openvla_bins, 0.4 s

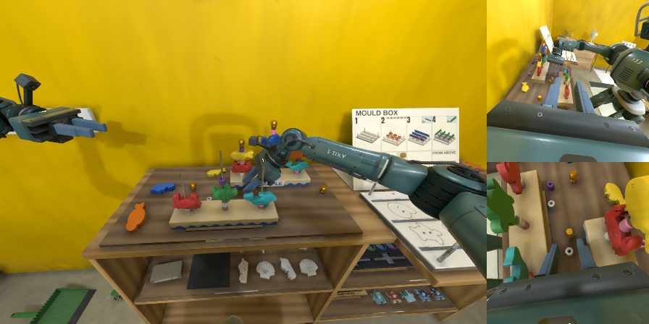R 12 75 539, -62 65 44, -5 -59 80, 34. L -356 -77 387, 99 16 4, -5 52 -85, 27. Base. Camera 407, 0 -86 -52

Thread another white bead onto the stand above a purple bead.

128 146 139 128 128 128 72 128 128 128 128 128 128 63 128 128 128
